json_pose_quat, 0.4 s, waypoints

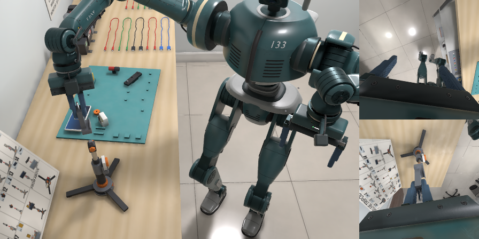R 569 -335 356, 17 19 -97, -74 68 0, 13. L 387 253 372, 0 0 -100, 0 -100 0, 110. Base. Camera 1003 269 1025, -59 -37 -71, -53 85 0
{"right": {"position": [0.569, -0.335, 0.356], "rotation": [0.117, -0.400, 0.908, 0.052], "gripper": 0.013}, "left": {"position": [0.387, 0.253, 0.372], "rotation": [0.000, -1.000, -0.001, 0.000], "gripper": 0.110}, "base": [0.000, 0.000, 0.000]}

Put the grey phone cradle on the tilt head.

{"right": {"position": [0.584, -0.320, 0.341], "rotation": [0.121, -0.406, 0.904, 0.054], "gripper": 0.000}}
